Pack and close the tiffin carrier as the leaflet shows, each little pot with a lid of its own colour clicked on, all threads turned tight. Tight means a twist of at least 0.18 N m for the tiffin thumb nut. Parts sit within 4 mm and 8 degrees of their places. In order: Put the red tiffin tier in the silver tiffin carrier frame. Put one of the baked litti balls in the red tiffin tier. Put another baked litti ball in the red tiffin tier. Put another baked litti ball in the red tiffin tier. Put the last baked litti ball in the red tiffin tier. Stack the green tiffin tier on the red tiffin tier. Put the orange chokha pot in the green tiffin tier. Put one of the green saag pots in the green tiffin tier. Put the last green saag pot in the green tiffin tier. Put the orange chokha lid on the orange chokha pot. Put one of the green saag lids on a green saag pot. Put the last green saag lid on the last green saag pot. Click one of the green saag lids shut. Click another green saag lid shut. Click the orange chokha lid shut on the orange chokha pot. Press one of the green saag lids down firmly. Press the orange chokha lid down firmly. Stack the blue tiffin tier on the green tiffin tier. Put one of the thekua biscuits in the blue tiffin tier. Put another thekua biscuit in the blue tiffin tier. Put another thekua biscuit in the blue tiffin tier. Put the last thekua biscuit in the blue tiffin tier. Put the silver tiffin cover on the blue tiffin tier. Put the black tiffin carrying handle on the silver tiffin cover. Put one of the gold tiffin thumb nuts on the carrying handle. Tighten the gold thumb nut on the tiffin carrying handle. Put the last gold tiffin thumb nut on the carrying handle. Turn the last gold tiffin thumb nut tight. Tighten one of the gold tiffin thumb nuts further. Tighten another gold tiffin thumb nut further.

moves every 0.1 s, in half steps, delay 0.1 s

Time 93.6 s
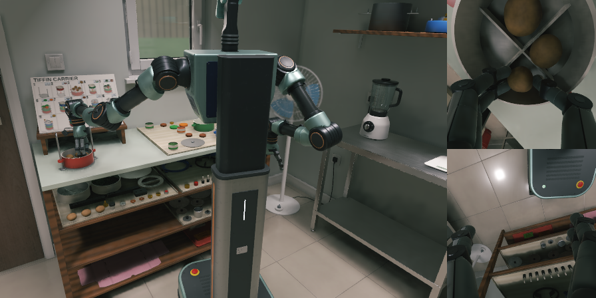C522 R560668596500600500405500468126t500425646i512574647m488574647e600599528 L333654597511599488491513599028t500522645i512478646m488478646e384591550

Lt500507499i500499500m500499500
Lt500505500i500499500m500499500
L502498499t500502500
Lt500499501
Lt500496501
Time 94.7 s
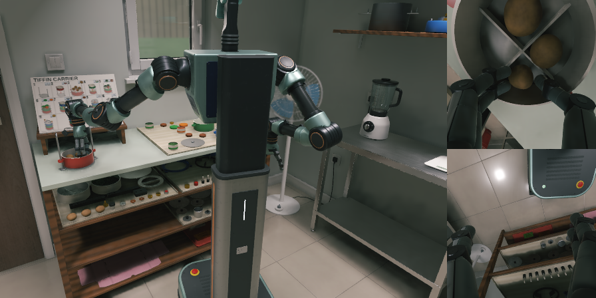C522 R560668596500600500405500468126t500425646i512574647m488574647e600599528 L333654597511599488491513599033t500528646i512478646m488477646e384591550

L502448499
L501420497
L501402497
L502410496
L504428495
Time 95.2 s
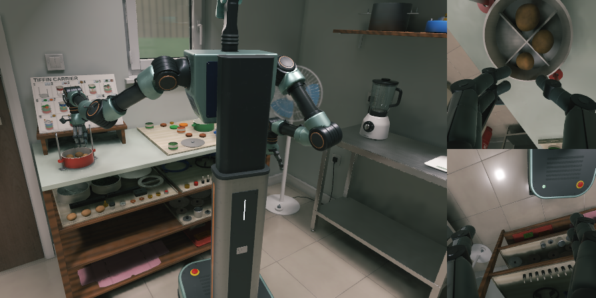C522 R560668596500600500405500468126t500425646i512574647m488574647e600599528 L333634597511599488491513599034t500529646i512478646m488477646e380586546

L509458483
L514480466502502499500
L523492446503514498500
L531490439506532499500
L537490452509554499500
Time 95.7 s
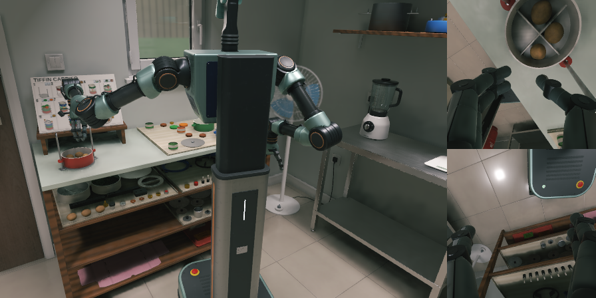C522 R560668596500600500405500468126t500425646i512574647m488574647e600599528 L337629589510599489499512599034t500529646i512478646m488477646e377583534

L536490474512572497500
L532492495512582497500
L525494511511586498500
L521496520512588500500
L517496525510590501500
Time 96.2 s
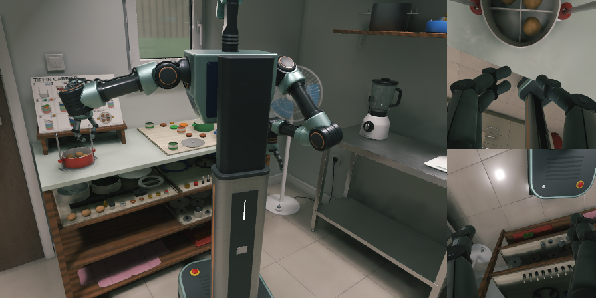C522 R560668595500600500405500468126t500425646i512574647m488574647e600599528 L345627585504600493565502576034t500529646i512478646m488477646e372567516

L517496527509590504500
L516496530508588505500
L515496533506590506500
L515498533504588507500
L516498530503588510500
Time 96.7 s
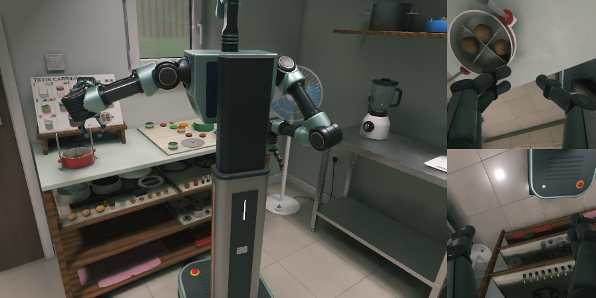C522 R560668596500600500405500468126t500425646i512574647m488574647e600599528 L348627594497600500600503502034t500529646i512478646m488477646e374571518

L516498530502590511500
L516498530499588510500
L518502529499588510500
L517504525498586513500
L515504521497580514500
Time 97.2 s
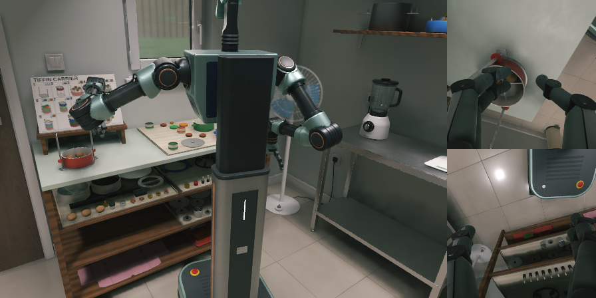C522 R560668596500600500405500468126t500425646i512574647m488574647e600599528 L352627602490599506568511428034t500529646i512478646m488477646e377581522

L514506515497564511500
L511506507498544508500
L507502503498524504500
L503498501
hold
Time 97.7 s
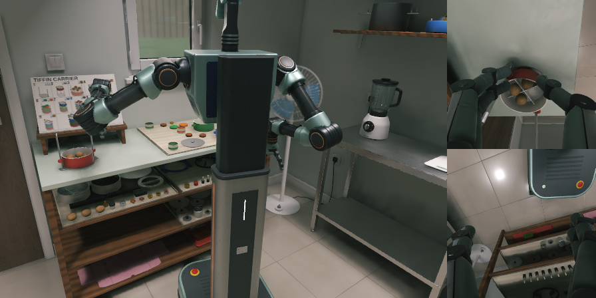C522 R560668595500600500405500468126t500425646i512574647m488574647e600599528 L354629605486599509530513405034t500529646i512478646m488477646e379586524

hold
B502499497
B506495490
B513488479
B521481468
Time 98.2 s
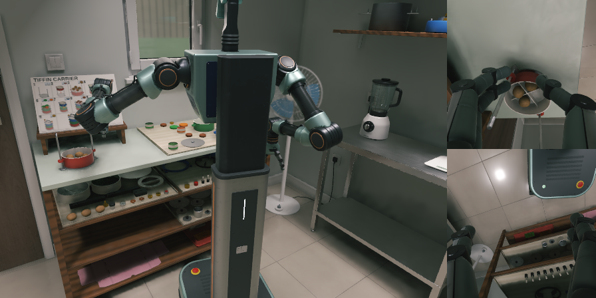C522 R562668596500600500405500470126t500425646i512574647m488574647e601599528 L356629609486599509528513405034t500529646i512478646m488477646e380586527

B528475457
B533470447
B537465439
B541462434
B544458427
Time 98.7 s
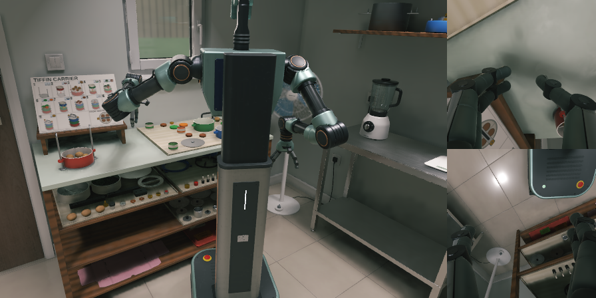C522 R583668606500600500401500489126t500425646i512574647m488574647e608599531 L384629659488599511510513401034t500529646i512478646m488477646e389586568

B545457425
B547455422
B547455422
B546455424
B545457426
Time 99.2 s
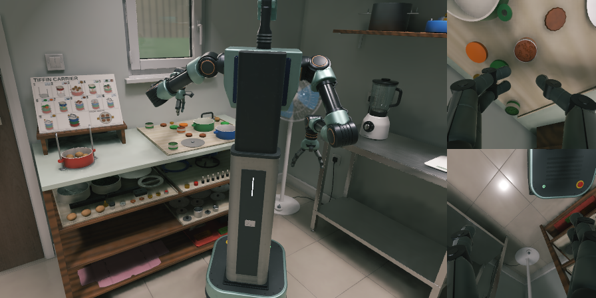C522 R617668613500600500402500518126t500425646i512574647m488574647e619599534 L441629720492599514481512403034t500529646i512478646m488477646e420586631

B541461432
B536466440
L496496493502500499500 B532470447
B527476456
B521481465
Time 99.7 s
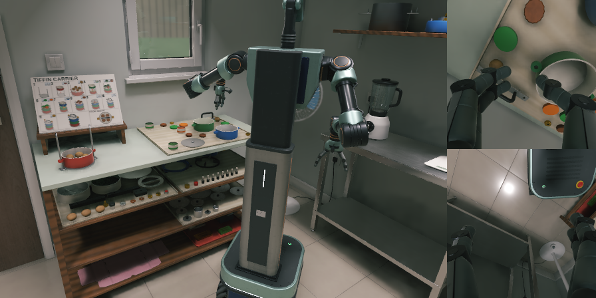C522 R646668610500600500409500540126t500425646i512574647m488574647e629598533 L500629756495599516459512410034t500529646i512478646m488477646e460585676

B514488478
B508493488
hold
hold
hold
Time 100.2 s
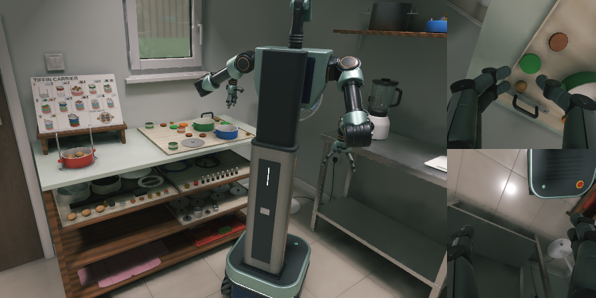C522 R652668608500600500411500546126t500425646i512574647m488574647e632598532 L515629762496599516454513412034t500529646i512478646m488477646e474585688

hold
hold
hold
hold
hold
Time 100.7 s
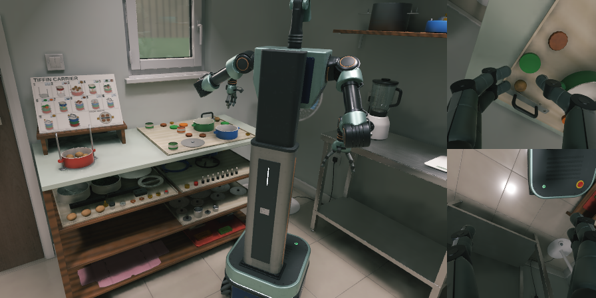C522 R652668609500600500411500546126t500425646i512574647m488574647e632599532 L515629762496599516454513412034t500529646i512478646m488477646e474585688

L484506508t500503500i500492500m500492500
L467518520t500506500i500488500m500489500
L450530533m500490500
L437536543
L432538546
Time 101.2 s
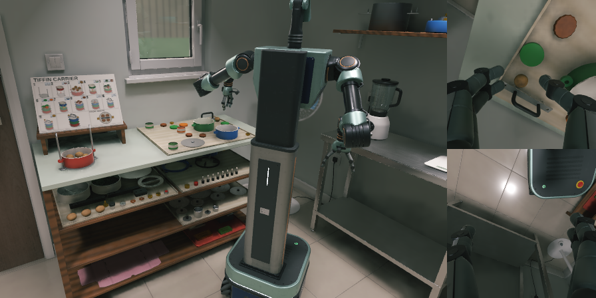C522 R652668609500600500411500546126t500425646i512574647m488574647e632599532 L505635769497599516454512412050t500534646i512467646m488467646e474585688

L437536543502498499500
L451530532
L466520521
L483508510
L495500503501500502500
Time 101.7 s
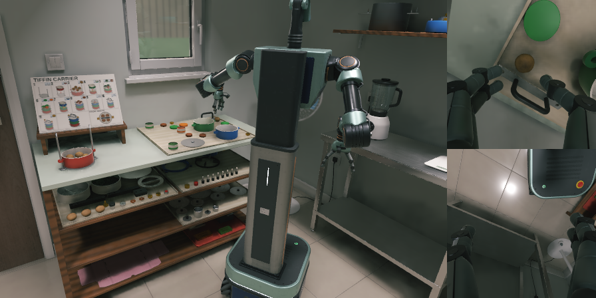C522 R652668609500600500411500546126t500425646i512574647m488574647e632599532 L493642777497599516455513412051t500535646i512466646m488466646e477586690

hold
hold
L502514496
L502532496
L501548497
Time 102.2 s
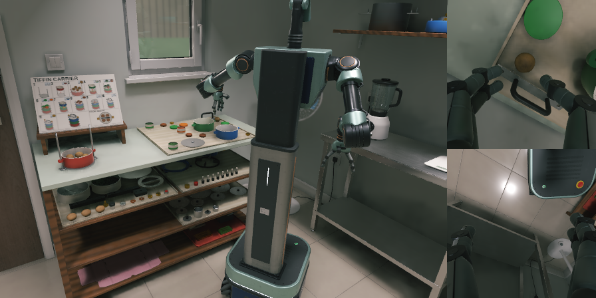C522 R652668609500600500411500546126t500425646i512574647m488574647e632599532 L493645777497599516455513412051t500535646i512466646m488466646e478587690

L502554499
L502546499
L502534499
L501514497
L501502497
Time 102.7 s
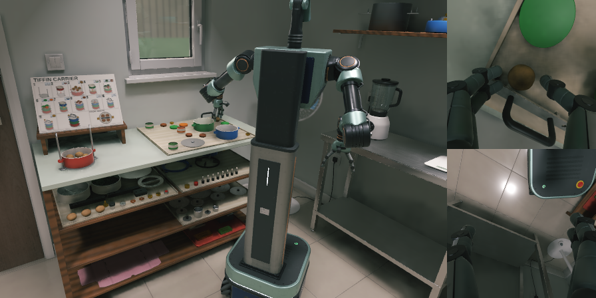C522 R652668609500600500411500546126t500425646i512574647m488574647e632599532 L494657777497599516455513412051t500535646i512466646m488466646e483593689

hold
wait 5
L500498500t500491500i500508500m500508500
Lt500488500i500512500m500512500
Lt500488500i500512500m500512500
L501496497t500495500i500510500m500510500
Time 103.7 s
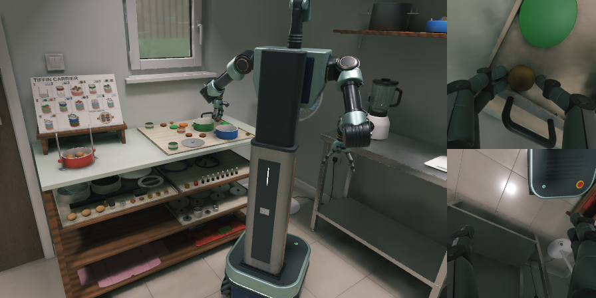C522 R652668609500600500411500546126t500425646i512574647m488574647e632599532 L493657777497599516455513412035t500526646i512474646m488474646e483594690

Li500501500m500501500
Lt500493498i500503499m500502499
Lt500487496i500506498m500505498
Lt500485495i500509497m500509497
L499484498t500487495i500510497m500510497
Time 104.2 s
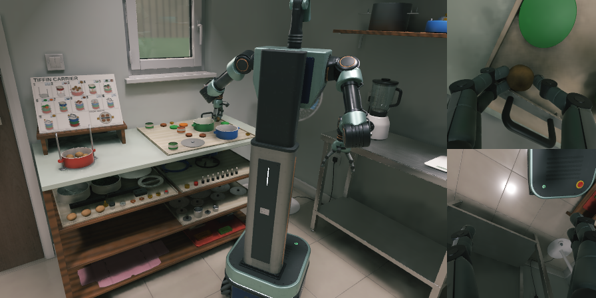C522 R652668609500600500411500546126t500425646i512574647m488574647e632599532 L493657777497599516455513412030t500523646i512476647m488476647e483593689

L499460498t500487496i500512497m500511497
L488432496501486502500
L472408492500462500500t500487496m500511497
L452394490500440500500
L436390487500426500500
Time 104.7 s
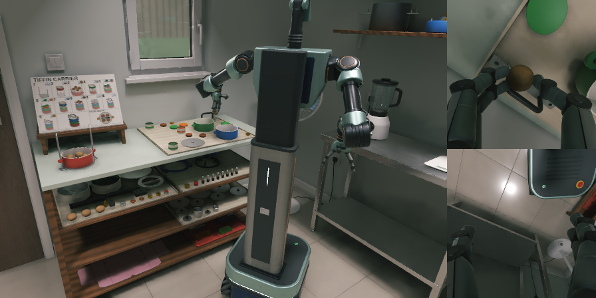C522 R652668609500600500411500546126t500425646i512574647m488574647e632599532 L489641777493599516472513405029t500523645i512476647m488477646e477586690

L429394487500418500500
L426396486499412498500
L426398486502410499500
L428404485500412500500
L438422486500426500500
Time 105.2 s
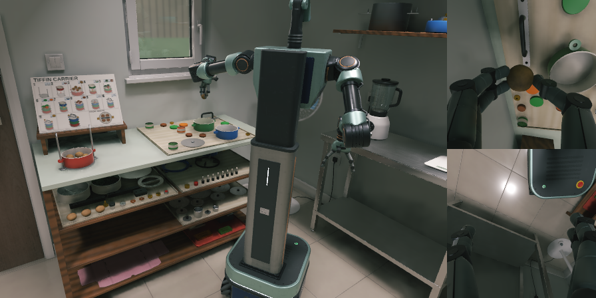C522 R652668609500600500411500546126t500425646i512574647m488574647e632599532 L467611773484599505555513418029t500523645i512476647m488477646e466563692

L454442490500446500500
L473464493500466500500
L490484495
hold
hold
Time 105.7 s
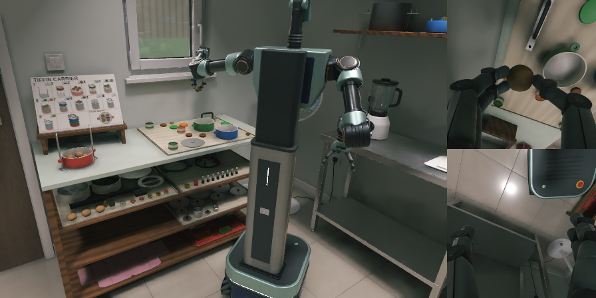C522 R652668609500600500411500546126t500425646i512574647m488574647e632599532 L460603772484599501576513436029t500523645i512476647m488477646e467561693

hold
hold
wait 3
B499501503
B494504510
B488509521
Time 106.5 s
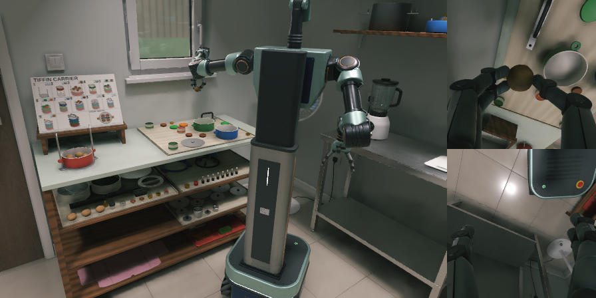C522 R652668609500600500411500545126t500425646i512574647m488574647e632599533 L458603771483599500576513437029t500523645i512476647m488477646e466561693

B481513533
B475517544
B470520554
B466522560
L503498498 B462524567
